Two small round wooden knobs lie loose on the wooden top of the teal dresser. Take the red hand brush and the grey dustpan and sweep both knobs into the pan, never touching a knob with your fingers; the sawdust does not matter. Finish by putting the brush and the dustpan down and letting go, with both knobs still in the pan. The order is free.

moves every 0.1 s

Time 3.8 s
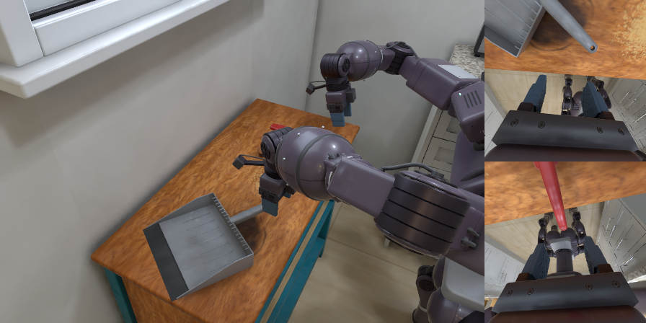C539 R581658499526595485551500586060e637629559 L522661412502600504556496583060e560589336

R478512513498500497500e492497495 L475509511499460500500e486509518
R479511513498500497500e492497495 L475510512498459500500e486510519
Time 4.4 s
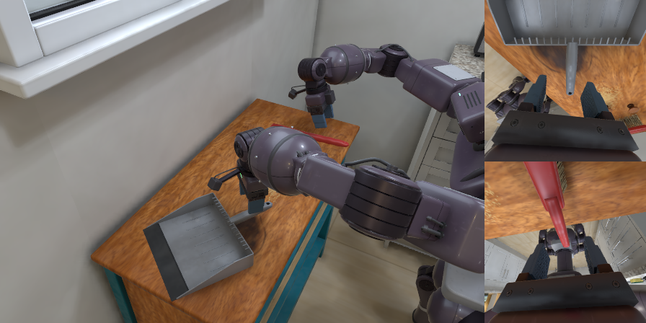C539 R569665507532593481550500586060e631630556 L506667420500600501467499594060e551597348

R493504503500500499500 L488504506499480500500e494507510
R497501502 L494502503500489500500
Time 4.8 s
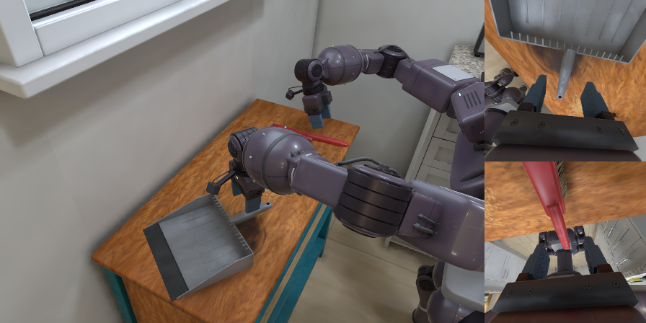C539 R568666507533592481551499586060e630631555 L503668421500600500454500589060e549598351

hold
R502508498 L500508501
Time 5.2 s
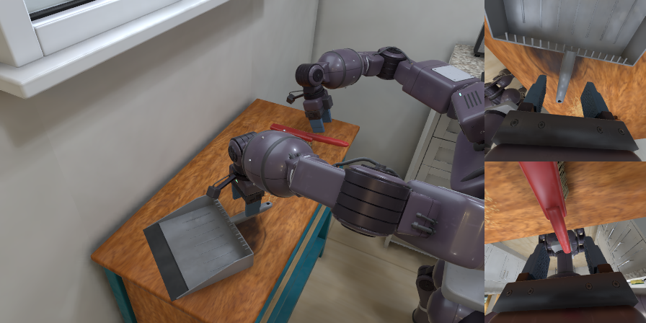C539 R569670506533593481550499586060e630633555 L503673422500600500454500589060e549599352

R505531491 L499532502e491517503
R507528492 L500529501e493513504
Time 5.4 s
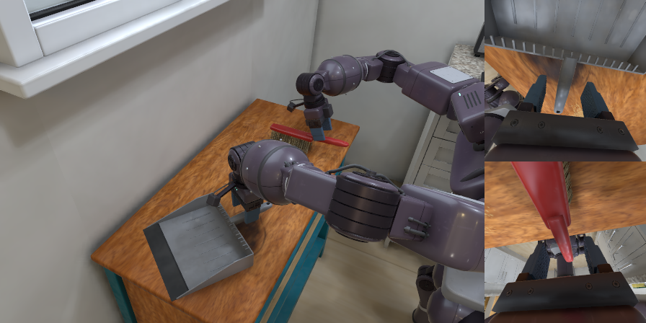C539 R570677504533593482550499587060e631636556 L503680422500600500454500589060e547603353

R507522495 L500522501500500501500e496507505
R507518497 L501518500e498505504
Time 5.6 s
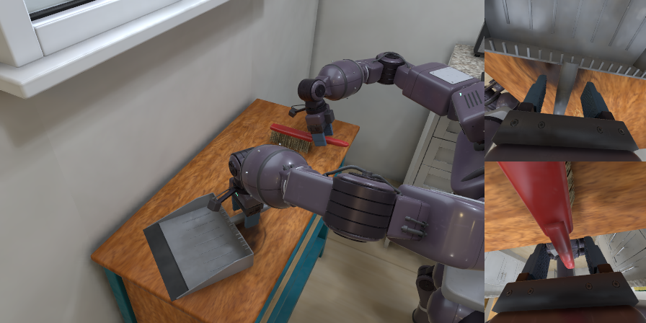C539 R572681503533593482550500587060e631638556 L503684422499600500454500589060e546605354

R505516498 L500517500e498505503
R502508498 L500510500
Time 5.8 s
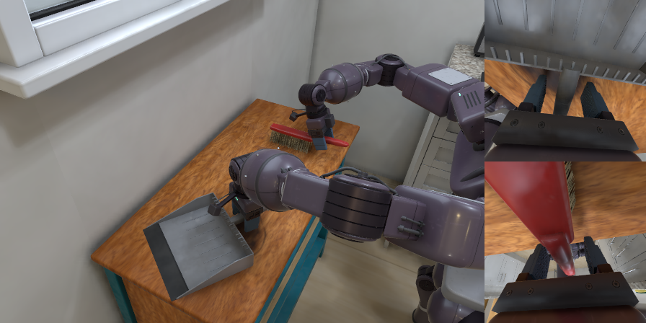C539 R572685503533593482550500587060e632639556 L503688422499600500454500589060e545606355

R501502499
hold
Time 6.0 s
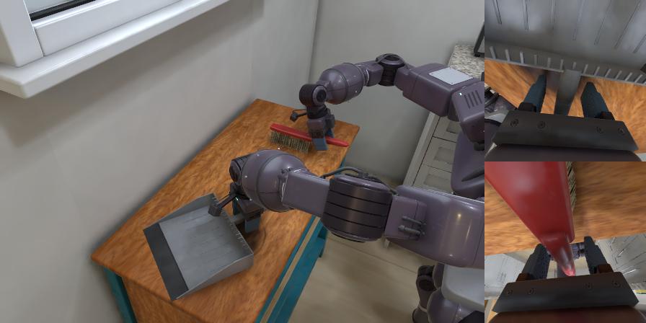C539 R573684503533593482550500587060e632640556 L503688422499600500454499589060e545606355

R500501500500500500460 L500501500500500500460
R500500500500500500460 L500500500500500500460
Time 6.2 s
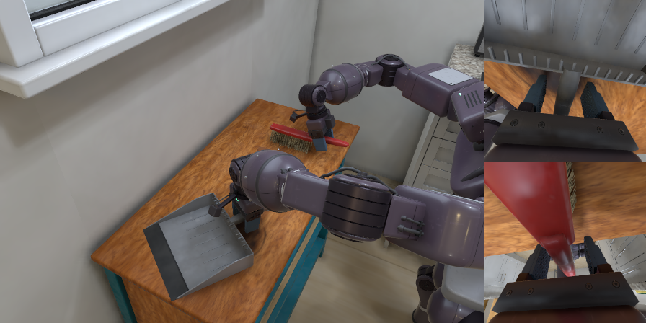C539 R573685503533593482550500587060e632640556 L503688422499600500454500589060e545606355

R500499500500500500460 L500499499500500500460
hold
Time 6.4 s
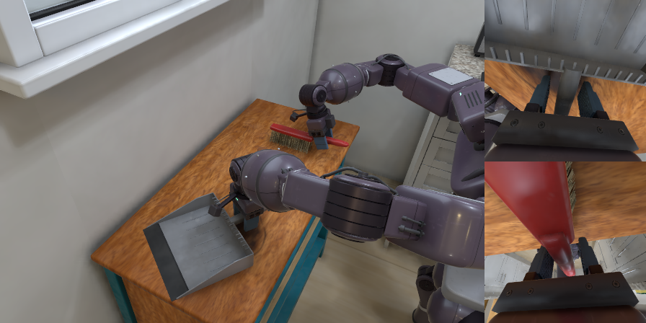C539 R573685503533593482550500587037e632640556 L503688422499600500454500589042e545606355

R500500500500500500460 L499500500500500500460
R500500500500500500470 L500500500500500500466
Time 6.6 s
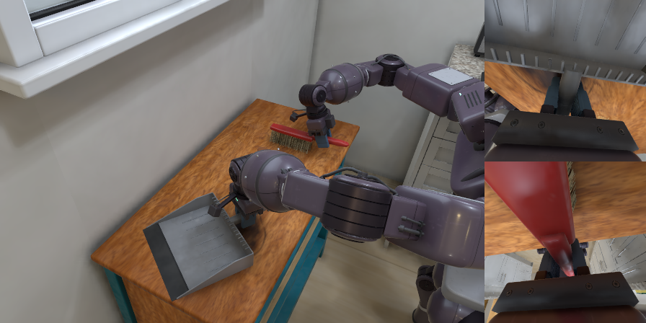C539 R573685503533593482550500587022e632640556 L503688422499600500454500589022e545606355

hold
L500500500
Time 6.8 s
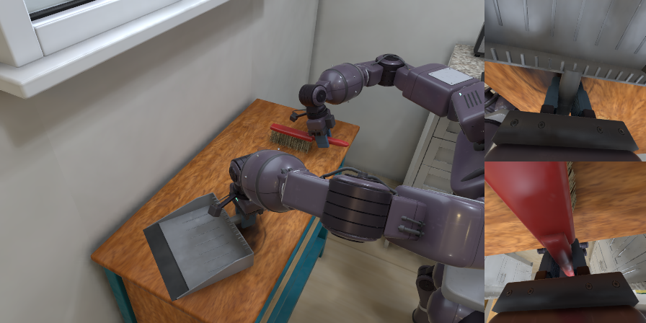C539 R573685503533593482550500587022e632640556 L503688422499600500455500589022e545606355

hold
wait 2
L501489499500503500500
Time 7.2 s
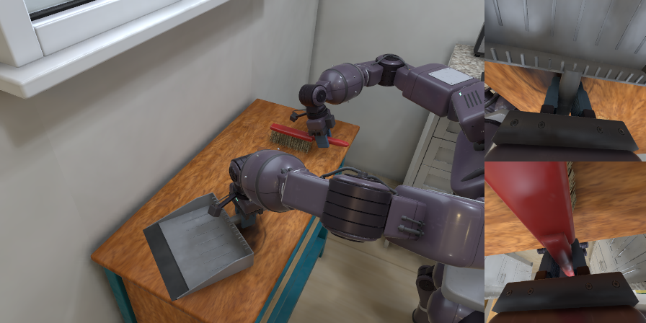C539 R573685503533593482550500587022e632640556 L503688422499600500455500589022e545606355

R500499500 L503479497500507500500
R500498500 L507476493500515500500
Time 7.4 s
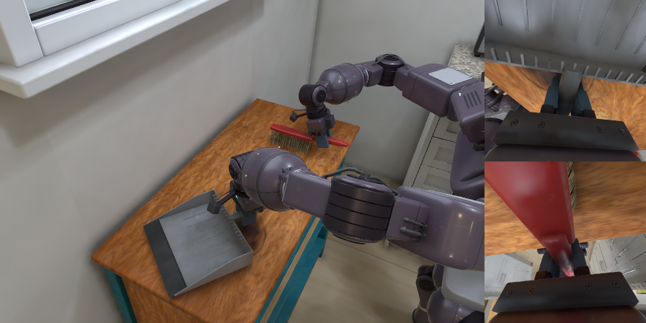C539 R573685503533593482550500587022e632640556 L504684422500600500459500591022e546605353

R500497500 L511480490499523501500
R499496500 L511485488499527501500
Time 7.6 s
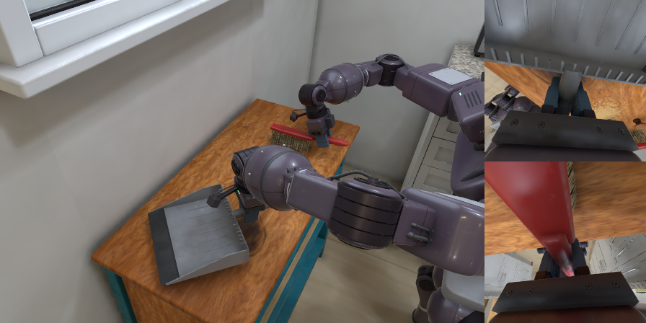C539 R573684503534592481550500587022e632640556 L506680419500600500475500597022e547604349

R499496500 L510489488500528501500e504503480
R499496500 L509494488500527500500e503506481
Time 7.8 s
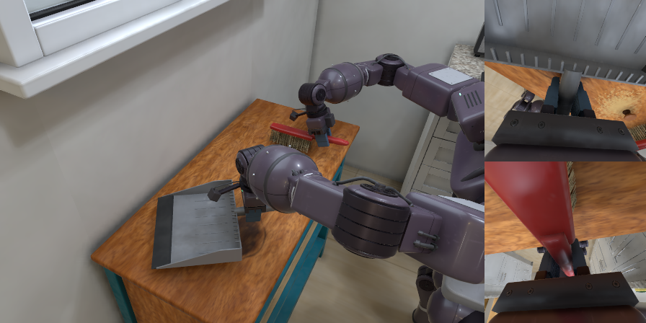C539 R572683503533592481550500587022e632639556 L508677417500600501496499600022e548604344

R498496501500499501500 L507498487499527501500
R497495501500498501500 L504499488500527501500
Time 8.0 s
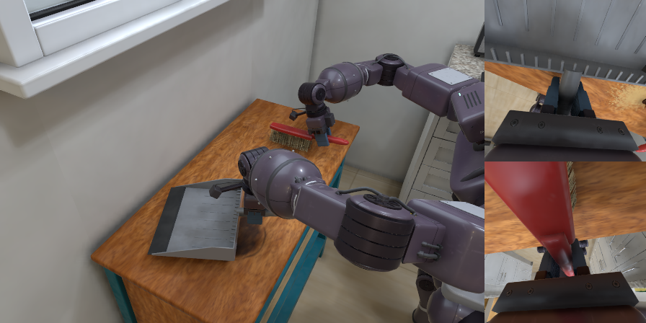C539 R572683503534592481549500587022e632639556 L510677414500600500516500599022e549605341

R497496500 L502499488500527501500
R496497499501498501500 L500500488500527501500
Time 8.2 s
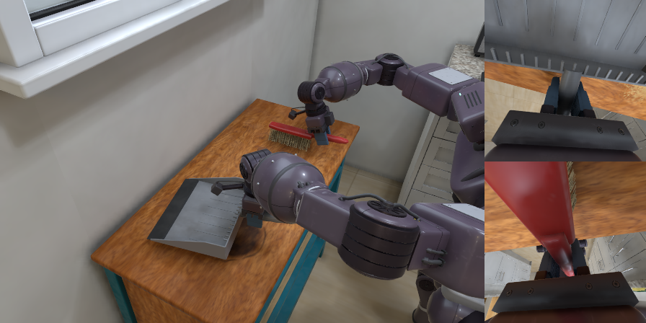C539 R571682503534592482548500588022e631639556 L510677412500600500536499593022e549606338

R495498500501497501500 L498499489500527502500
R495499500500497501500 L496499491500527502500
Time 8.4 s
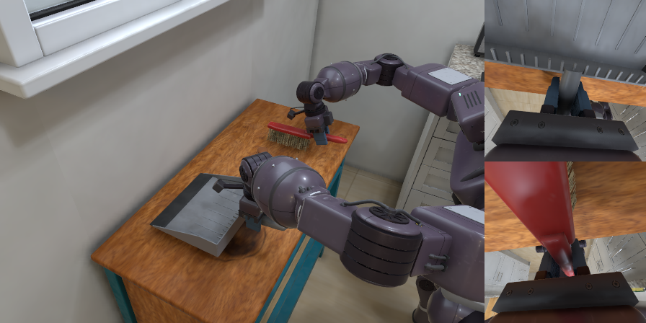C539 R570682503534593483546500589022e630639555 L510677409500600500555500584022e550607336

R495500500500497501500 L494499492500527501500
R495501500501497501500 L493499494500527501500
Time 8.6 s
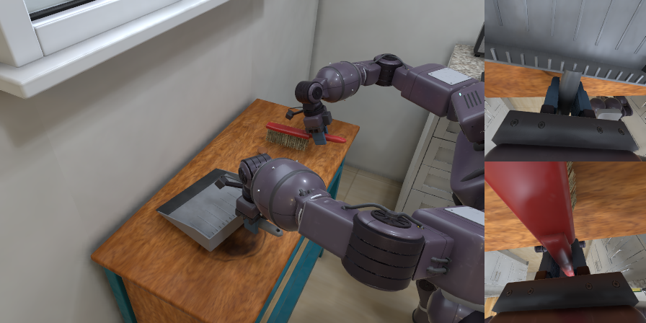C539 R570682503534592483545500589022e629639555 L509677408500600500567500574022e550607335

R494500500501497501500 L491499495501527501500
R495500500500498501500 L490499497501527501500e498505499
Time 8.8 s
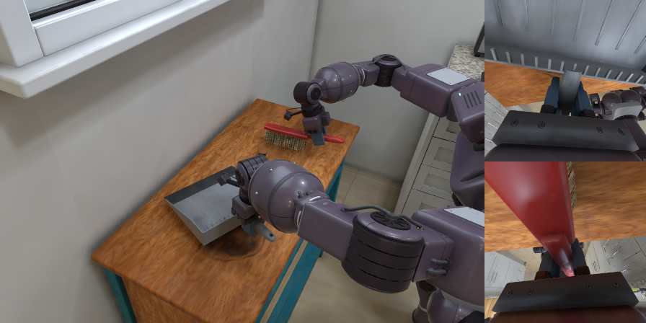C539 R568682503534593484542500591022e628639554 L507677406500600500584500555022e550608334

R495501500500498501500 L489500498500527501500e497505502
R496502500501498501500 L488500500500527501500e497502505
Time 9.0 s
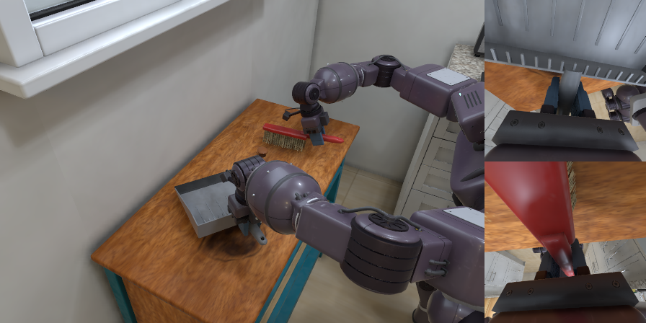C539 R567682503534593484541500591022e627639553 L504677406500600500593500537022e550609335

R496501500501497501500 L488498503501527501500e496501507
R497500500 L488498506501527501500e495501510
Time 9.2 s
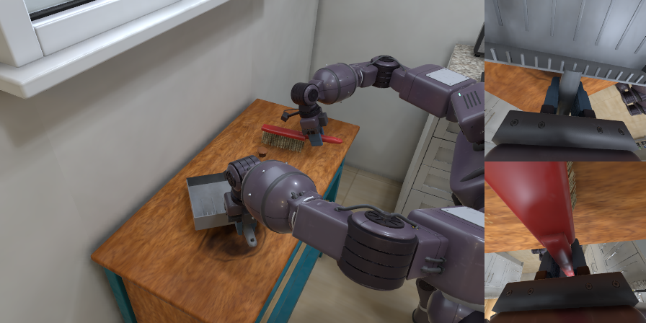C539 R566683503534593486539500592022e626639553 L502677407500600500599500517022e549609337

R497501499500498501500 L487499507501527501500e494500513
R497501500 L486500509501527500500e494501515
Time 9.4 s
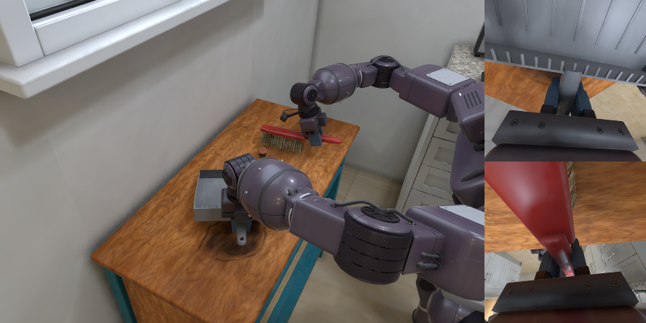C539 R566683503534593486538500593022e626640552 L499677408500600500600500496022e548609339

R497500500500499500500e499501499 L487502510501526500500e494503515
R497500500500499500500e498498498 L491514508501520501500e493507514
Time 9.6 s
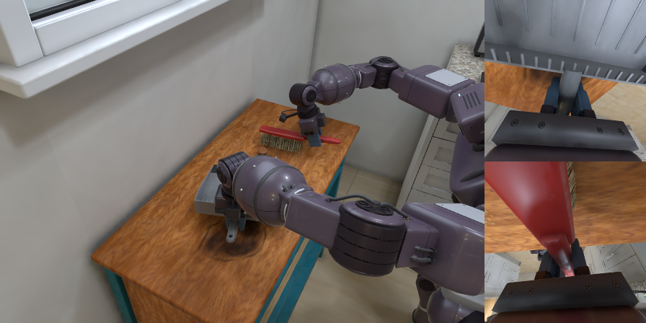C539 R565683503535593486537500593022e625640552 L496677410500600500597500476022e547609343

R498500499500499501500 L495525505501512501500e494507511
R499501500501499501500 L498527501500505500500e495508508
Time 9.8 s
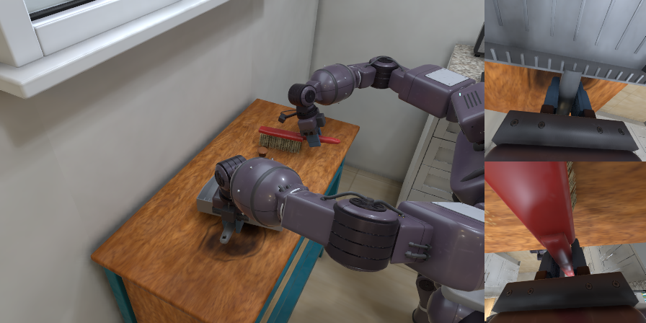C539 R565683502535593486536500593022e625640551 L495682412499600500594501467022e545611345

L499519501500502500500e496506506
R499498500 L500507500e497505503
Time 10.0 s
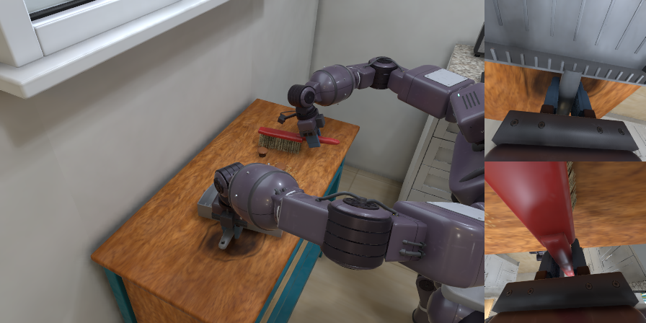C539 R564684503535593487536499593022e624640551 L495687412500600500594500465022e545612347

hold
R500499500500500501500
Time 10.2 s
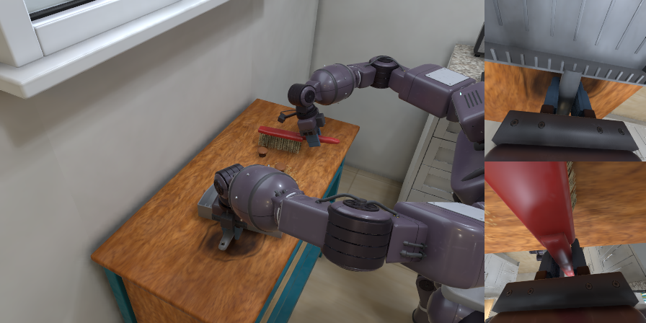C539 R564683503535593487536499593022e624639551 L495687412500600500594500465022e545613346

hold
hold
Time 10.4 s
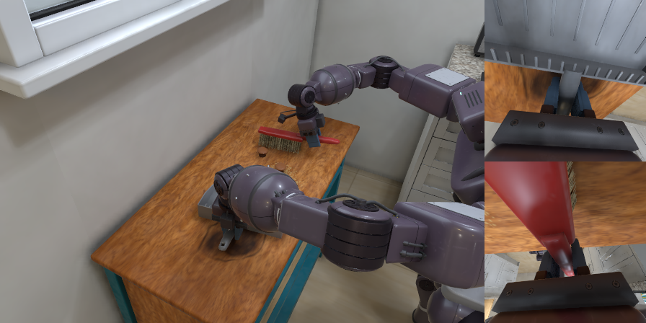C539 R564684503535593487536500593022e624639551 L495688412500600501594500465022e545613346

L500500500
hold
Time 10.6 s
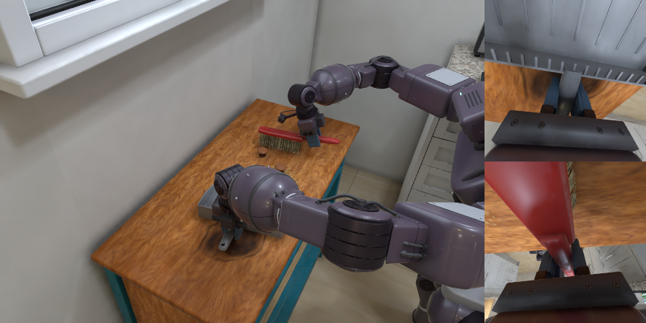C539 R564684503535593487536500593022e624639551 L495688412500600501594500465022e545613346

R500498500
hold
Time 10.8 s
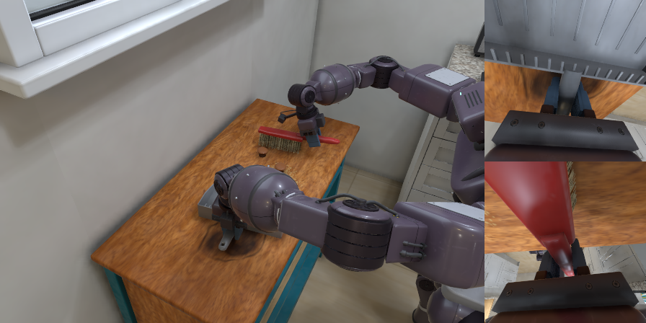C539 R564684503535593487536500593022e624639551 L495688412500600501594500465022e545613346

hold
hold
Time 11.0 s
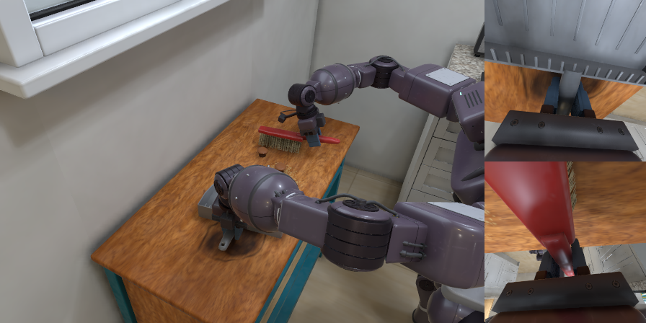C539 R564683503535593487536500593022e624639551 L495688412500600501594500465022e545613346

R495500491500499501500
R491499482
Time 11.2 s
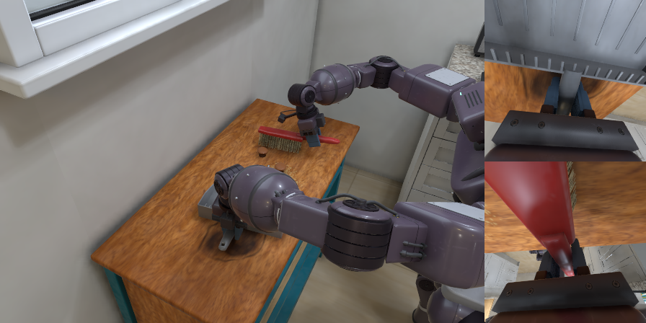C539 R564683501535593487535500594022e623639550 L495688412500600501594500465022e545613346

R489499475
R489499474
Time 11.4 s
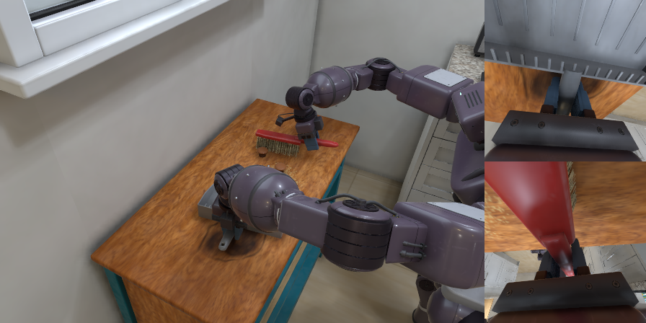C539 R561683496535593487535500594022e620640547 L495688412500600501594500465022e545613346

R489499472500499501500
R489499471
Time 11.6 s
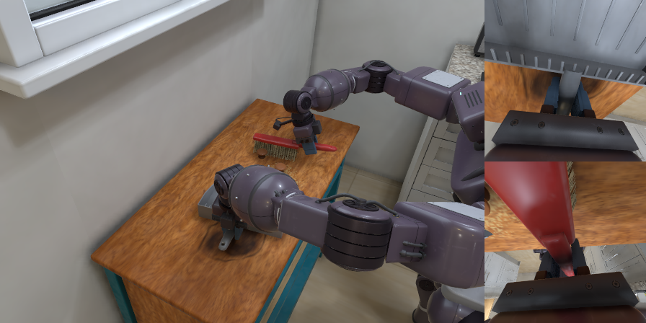C539 R559683491535593487535500594022e616640544 L495688412500600501594500465022e545613346

R490499472
R490500472
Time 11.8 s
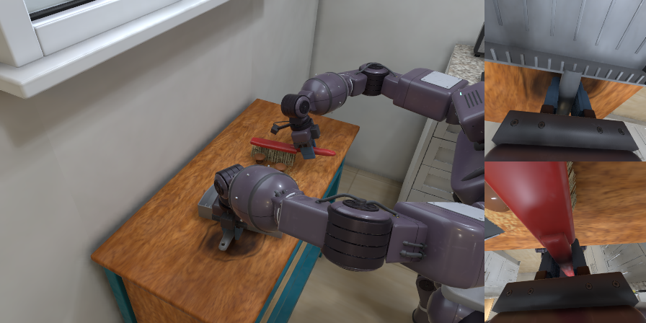C539 R557683484535593487534500594022e612641540 L495688412500600501594500465022e545613346

R490500472e483498481
R490499472e483497480
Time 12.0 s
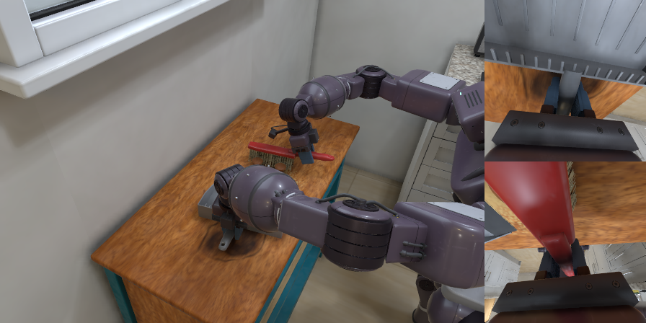C539 R555683478535593487534500594022e609641536 L495688412500600501594500465022e545613346

R490499472e484499479
R490499472e485500478
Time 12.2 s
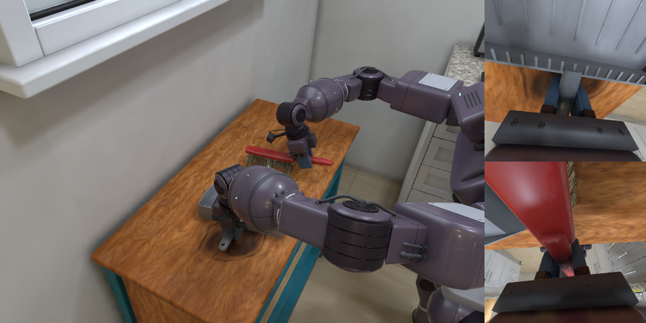C539 R552683473535593487534500594022e605641531 L495688412500600501594500465022e545613346

R490499472e485500477
R490498472e486499477
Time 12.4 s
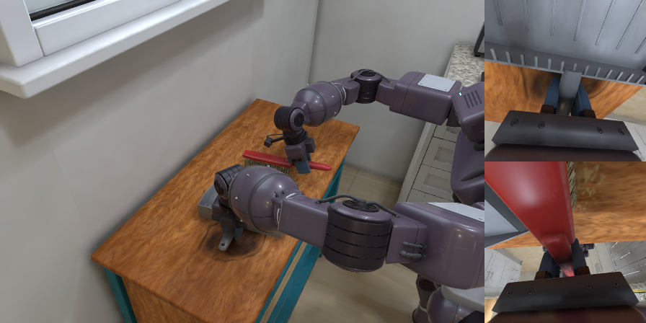C539 R551683468535593487534500594022e602641527 L495688412500600501594500465022e545613346

R490497472e486498476
R490496472e487497476
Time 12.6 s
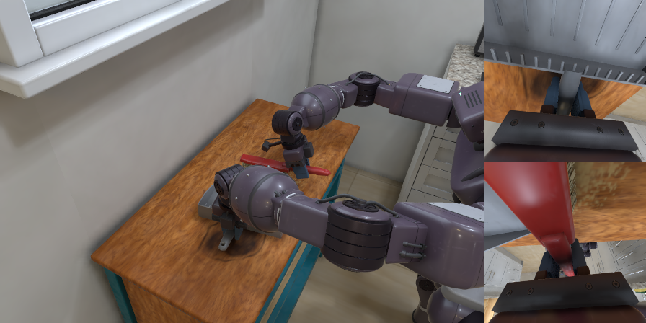C539 R548683461535593487534500594022e599641522 L495688412500600501594500465022e545613346

R491496473e487498475
R491496473e488498475
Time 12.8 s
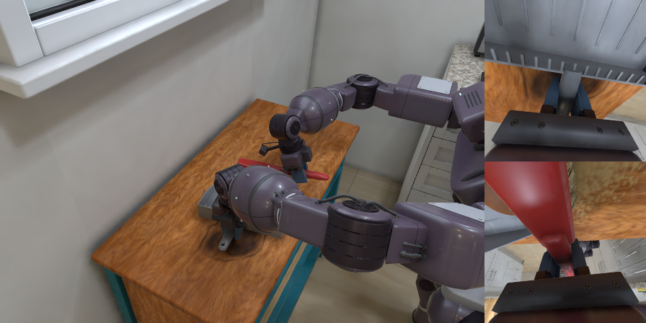C539 R546682456535593487534500594022e597640516 L495688412500600501594500465022e545613346

R491497475e490498476
R491499476e490498476
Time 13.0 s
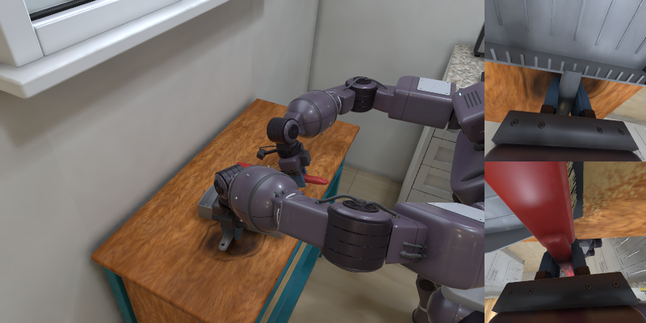C539 R544682449535593488534500594022e594640511 L495688412500600501594500465022e545613346

R492500478e492499478
R494499483e494499483
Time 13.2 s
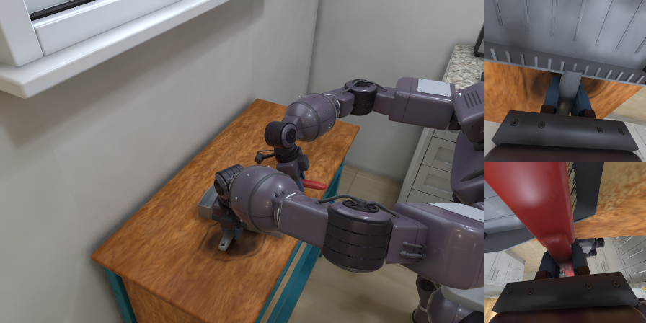C539 R542682444535593487534500594022e593640506 L495688412500600501594500465022e545613346

R500494500e500496501
R506490518e505495518
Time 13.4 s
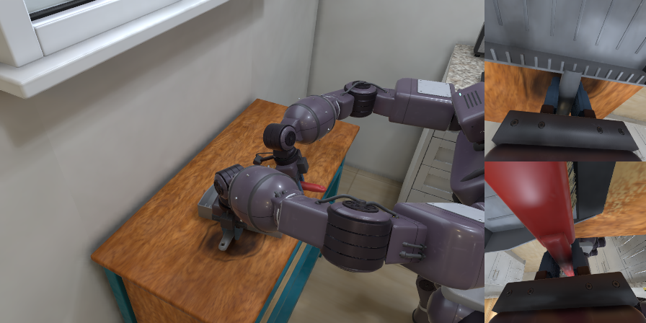C539 R542681443535593488534500594022e592640505 L495688412500600501594500465022e545613346

R512492536e512496535
R516496546500500500500e517499543 L500500500
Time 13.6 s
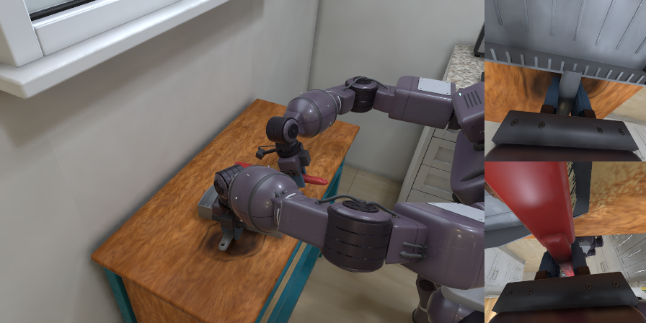C539 R543679448534593487534500594022e595639512 L495688412500600501594500465022e545613346

R518500552e520501545
R518502550e522501542
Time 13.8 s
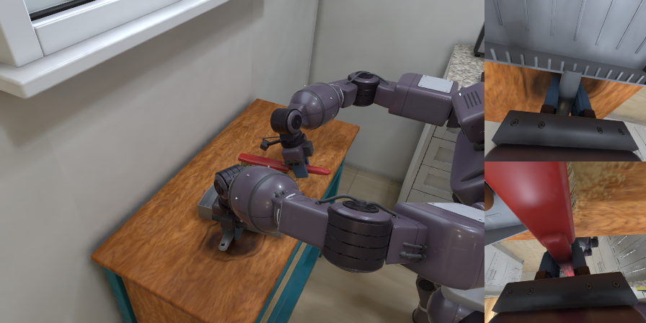C539 R548679461535593487534500594022e599639522 L495688412500600501594500465022e545613346

R515503541e519501533
R510501529500500500500e514500522
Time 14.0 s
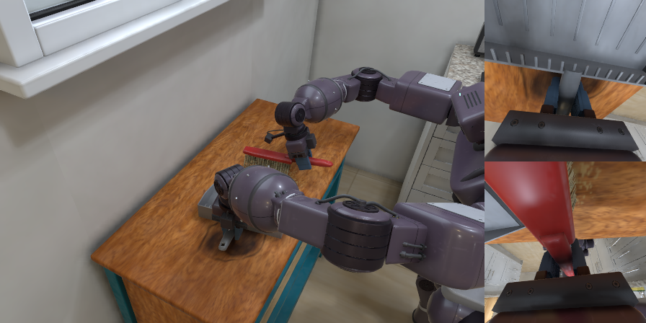C539 R552680470535593487534500594022e604639530 L495688412500600501594500465022e545613346

R505501515e506500510
Re502499503
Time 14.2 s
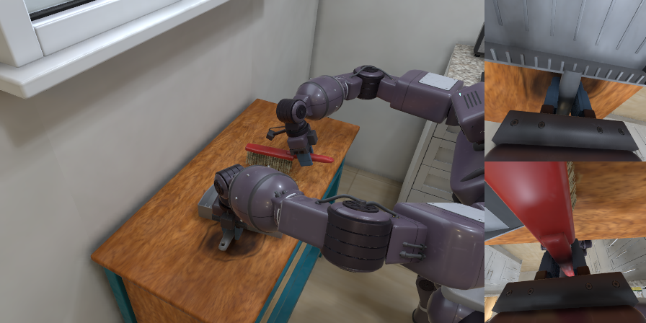C539 R553680474535593487534500594022e606640532 L495688412500600501594500465022e545613346

hold
R500499500
R500500500
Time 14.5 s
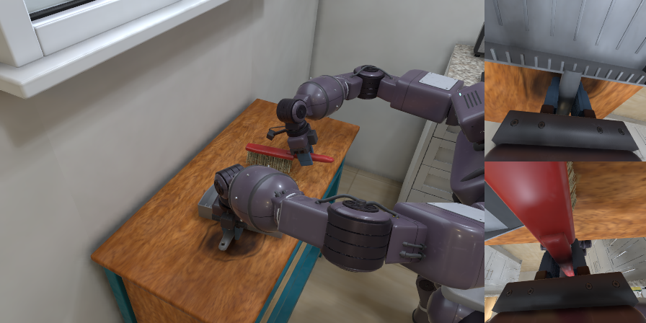C539 R553680474536593487534500594022e606639533 L495688412500600501594500465022e545613346

R500503500
R499507500
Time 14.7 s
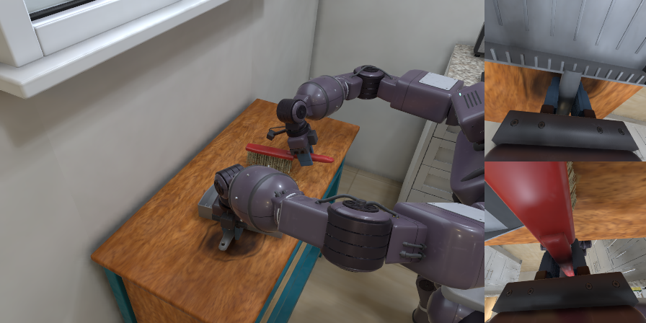C539 R553681474535593487534500594022e606640533 L495688412500600501594500465022e545613346

R499509500
R500509500500500500530 L500500500498501500530
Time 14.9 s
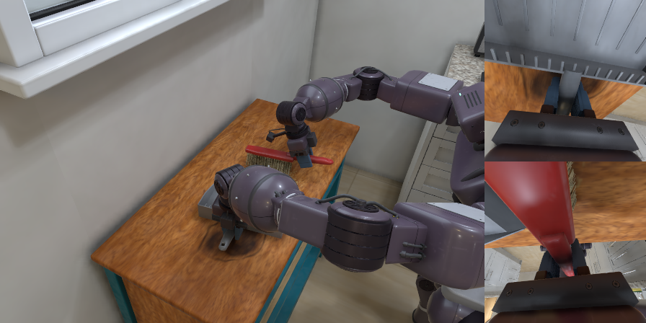C539 R553683474536593487534500594022e606641532 L495688412500600500594500465022e545613346

R500506500
hold
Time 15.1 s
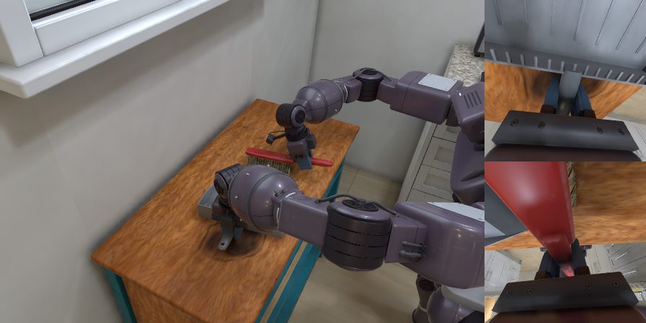C539 R553684474536592487534500594027e606642532 L495688412500600500594500465024e544613347

R500500500
hold
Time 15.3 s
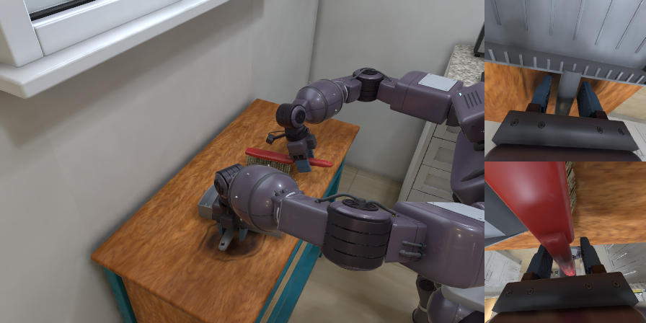C539 R553684474536593487534500594052e606642532 L495688412500600499593500464052e544613347

hold
R499498500 L500498500
